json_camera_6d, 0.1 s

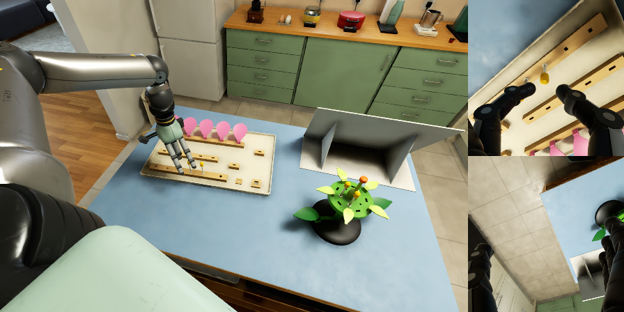R 540 117 210, 0 67 74, -83 -41 37, 126, tips 0 -75 145, 23 74 147, 0 74 147, -23 74 147. L -212 -11 820, -1 68 74, -58 -60 55, 23, tips 0 21 145, 23 -102 129, 0 -20 147, -23 -103 129. Base. Head 34 48. Camera 716, 0 -67 -74
{"right": {"position": [0.540, 0.117, 0.210], "rotation": [-0.552, 0.618, -0.560, -0.834, -0.409, 0.371], "gripper": 0.126, "thumb": [0.000, -0.075, 0.145], "index": [0.023, 0.074, 0.147], "middle": [0.000, 0.074, 0.147], "ring": [-0.023, 0.074, 0.147]}, "left": {"position": [-0.212, -0.011, 0.820], "rotation": [-0.813, 0.425, -0.398, -0.582, -0.601, 0.548], "gripper": 0.023, "thumb": [0.000, 0.021, 0.145], "index": [0.023, -0.102, 0.129], "middle": [0.000, -0.020, 0.147], "ring": [-0.023, -0.103, 0.129]}, "base": [0.000, 0.000, 0.000], "head": [0.585, 0.833]}

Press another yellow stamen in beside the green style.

{"right": {"position": [0.540, 0.117, 0.210], "rotation": [-0.552, 0.618, -0.559, -0.834, -0.410, 0.370], "gripper": 0.126, "thumb": [0.000, -0.075, 0.145], "index": [0.023, 0.074, 0.147], "middle": [0.000, 0.074, 0.147], "ring": [-0.023, 0.074, 0.147]}, "left": {"position": [-0.212, -0.003, 0.827], "rotation": [-0.813, 0.425, -0.398, -0.582, -0.600, 0.548], "gripper": 0.023, "thumb": [0.000, 0.021, 0.145], "index": [0.023, -0.102, 0.130], "middle": [0.000, -0.020, 0.147], "ring": [-0.023, -0.103, 0.129]}, "base": [0.000, 0.000, 0.000], "head": [0.587, 0.833]}
